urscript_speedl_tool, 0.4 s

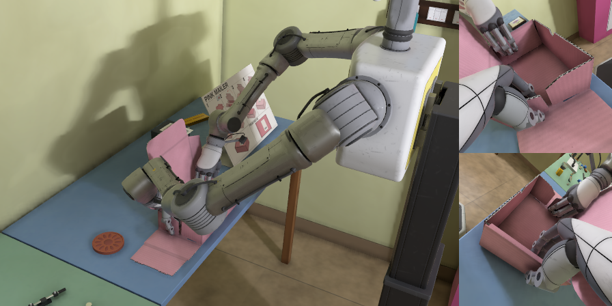R -31 1004 1475, 1 99 11, -45 10 -89, 26, tips 16 32 133, 25 74 135, 7 74 135, -11 72 131. L -142 1032 1271, 11 99 -13, -48 -6 -87, 0, tips 17 -42 134, 26 -56 135, 7 -55 133, -12 -55 130. Base. Camera 1051, 2 51 86, 100 -3 0

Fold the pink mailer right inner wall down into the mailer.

speedl(in_tool([0.000, 0.002, 0.005, 0.00, 0.00, 0.00]), a=5) # right
rq_move(209) # right
set_thumb([0.001, 0.006, -0.001]) # right
set_index([-0.002, -0.006, 0.000]) # right
set_middle([0.000, -0.007, -0.001]) # right
set_ring([0.000, 0.000, 0.000]) # right
speedl(in_tool([0.000, 0.000, 0.000, 0.00, 0.00, 0.00]), a=5) # left
rq_move(255) # left
set_thumb([0.000, 0.000, 0.000]) # left
set_index([0.000, 0.000, 0.000]) # left
set_middle([0.000, 0.000, 0.000]) # left
set_ring([0.000, 0.000, 0.000]) # left
set_base([0.000, 0.000, 0.000])
